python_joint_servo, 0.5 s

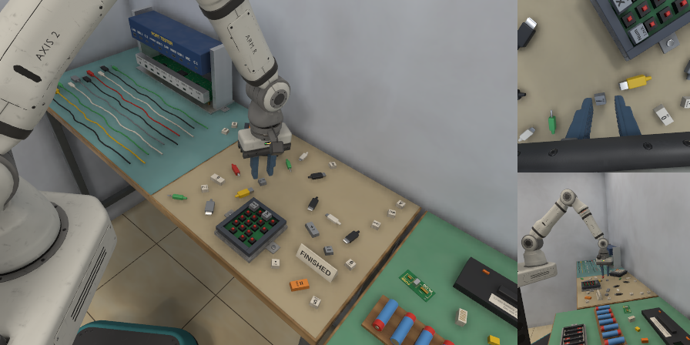R joints 51 42 111 0 27 105, 373 -387 874, 0 0 -100, -41 91 0, 28. Torso joints 566. Base. Camera -259 -408 1479, 72 3 -69, 9 -100 4
arm.servo_j([0.891, 0.732, 1.934, 0.002, 0.479, 1.831])
arm.gripper.move(0.028)
torso.move(0.566)
base.move(0.000, 0.000, 0.000)

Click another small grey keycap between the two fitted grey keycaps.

arm.servo_j([0.871, 0.767, 1.898, -0.002, 0.483, 1.761])
